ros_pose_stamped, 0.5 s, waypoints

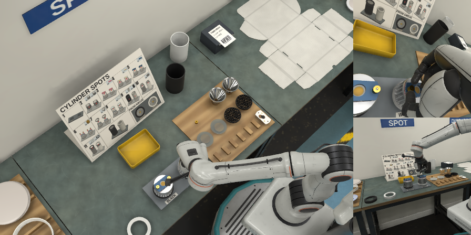R 488 218 90, -2 -1 -100, 79 -61 -1, 7, tips 24 46 155, 25 87 156, 9 62 105, -14 57 94, -30 56 85. Base. Camera 214 678 1566, 26 -36 -89, -76 -65 4
pose: {position: {x: 0.4885, y: 0.2177, z: 0.0898}, orientation: {x: -0.898, y: -0.441, z: 0.010, w: 0.001}}
gripper: {position: 0.0072}
thumb: {thumb_x: 0.0243, thumb_y: 0.0460, thumb_z: 0.1550}
index: {index_x: 0.0253, index_y: 0.0874, index_z: 0.1565}
middle: {middle_x: 0.0086, middle_y: 0.0616, middle_z: 0.1052}
ring: {ring_x: -0.0136, ring_y: 0.0568, ring_z: 0.0942}
little: {little_x: -0.0304, little_y: 0.0555, little_z: 0.0850}
base: {forward: 0.0000, left: 0.0000, turn_left: 0.000}

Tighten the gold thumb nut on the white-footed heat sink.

pose: {position: {x: 0.4900, y: 0.2166, z: 0.0912}, orientation: {x: -0.682, y: -0.731, z: 0.002, w: 0.004}}
gripper: {position: 0.0070}
thumb: {thumb_x: 0.0244, thumb_y: 0.0465, thumb_z: 0.1550}
index: {index_x: 0.0247, index_y: 0.0867, index_z: 0.1563}
middle: {middle_x: 0.0083, middle_y: 0.0623, middle_z: 0.1047}
ring: {ring_x: -0.0137, ring_y: 0.0573, ring_z: 0.0938}
little: {little_x: -0.0301, little_y: 0.0556, little_z: 0.0851}
base: {forward: 0.0000, left: 0.0001, turn_left: 0.000}
